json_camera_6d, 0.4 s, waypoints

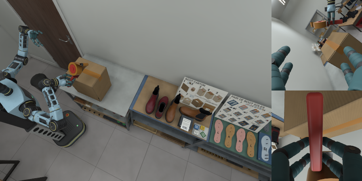R -537 -94 1202, 50 -21 84, -64 -74 20, 15, tips 19 -17 130, 19 14 130, -19 14 130, -19 -17 131. L -876 -467 1299, 83 50 -24, -31 78 55, 100, tips 18 58 131, 19 -58 131, -19 -58 131, -19 58 131. Base. Camera 1482, 0 -45 -89
{"right": {"position": [-0.537, -0.094, 1.202], "rotation": [-0.581, 0.636, 0.509, -0.639, -0.743, 0.198], "gripper": 0.015, "thumb": [0.019, -0.017, 0.130], "index": [0.019, 0.014, 0.130], "middle": [-0.019, 0.014, 0.130], "ring": [-0.019, -0.017, 0.131]}, "left": {"position": [-0.876, -0.467, 1.299], "rotation": [-0.461, 0.379, -0.802, -0.312, 0.777, 0.547], "gripper": 0.100, "thumb": [0.018, 0.058, 0.131], "index": [0.019, -0.058, 0.131], "middle": [-0.019, -0.058, 0.131], "ring": [-0.019, 0.058, 0.131]}, "base": [0.000, 0.000, 0.000]}

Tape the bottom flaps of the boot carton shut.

{"right": {"position": [-0.496, -0.060, 1.178], "rotation": [-0.514, 0.732, 0.447, -0.654, -0.672, 0.348], "gripper": 0.000, "thumb": [0.019, 0.013, 0.114], "index": [0.019, -0.027, 0.100], "middle": [-0.019, -0.028, 0.098], "ring": [-0.019, 0.028, 0.095]}, "left": {"position": [-0.896, -0.475, 1.323], "rotation": [-0.597, 0.420, -0.683, -0.279, 0.690, 0.668], "gripper": 0.100, "thumb": [0.018, 0.058, 0.131], "index": [0.019, -0.058, 0.131], "middle": [-0.019, -0.058, 0.131], "ring": [-0.019, 0.058, 0.131]}, "base": [0.000, 0.000, 0.000]}
